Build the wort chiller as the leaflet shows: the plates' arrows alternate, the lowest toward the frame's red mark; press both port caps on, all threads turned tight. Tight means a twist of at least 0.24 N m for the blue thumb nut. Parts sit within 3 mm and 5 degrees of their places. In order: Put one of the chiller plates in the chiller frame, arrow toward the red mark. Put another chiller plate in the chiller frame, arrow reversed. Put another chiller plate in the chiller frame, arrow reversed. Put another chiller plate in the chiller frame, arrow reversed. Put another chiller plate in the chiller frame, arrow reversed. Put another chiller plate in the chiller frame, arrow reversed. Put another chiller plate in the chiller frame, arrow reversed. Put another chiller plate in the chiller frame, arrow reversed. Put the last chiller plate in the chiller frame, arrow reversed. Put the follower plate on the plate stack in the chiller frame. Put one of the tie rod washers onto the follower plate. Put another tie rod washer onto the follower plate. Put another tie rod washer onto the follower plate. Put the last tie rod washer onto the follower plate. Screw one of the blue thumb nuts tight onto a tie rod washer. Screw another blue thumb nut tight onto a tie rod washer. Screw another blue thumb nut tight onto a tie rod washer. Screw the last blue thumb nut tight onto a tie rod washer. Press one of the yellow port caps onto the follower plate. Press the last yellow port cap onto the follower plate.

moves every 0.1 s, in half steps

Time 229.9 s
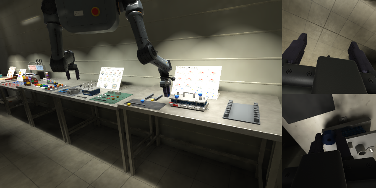C518 R546607556510599492563500578030e505518489 L341566597500600500595500468094e362524511

R556418514498568500500e422538593
R564444517498580500500
R568472519498586500500
R570488518498588500500
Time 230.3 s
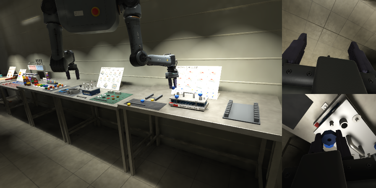C518 R558593559505599487593500536030e496524508 L340566597500600500595500468094e362524511

R568496519500588500500
R563500519500580500500
R554500518500570500500
R540500514500548500500
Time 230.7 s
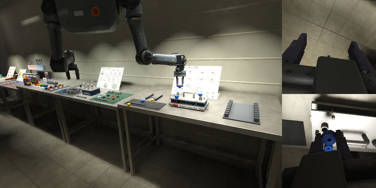C518 R574592564494599487595501468030e505523521 L341566597500600500595500468094e362524511

R523500507500528500500
R510500503500514500500
hold
hold
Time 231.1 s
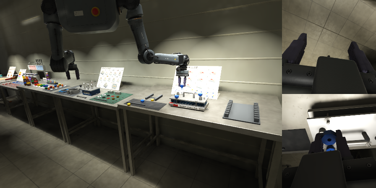C518 R577592565492599488589502455030e508523523 L341566597500600500595500468094e362524511

hold
hold
R498502500500500498500
R498508500
R498522500
